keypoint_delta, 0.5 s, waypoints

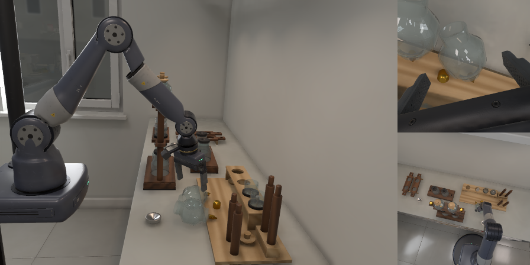R 0 468 983, 13 98 13, -72 0 69, 110. Base. Camera 1399, 2 28 96, 100 -5 0

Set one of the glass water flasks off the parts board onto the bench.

R510558506500500500500500500 B500500500
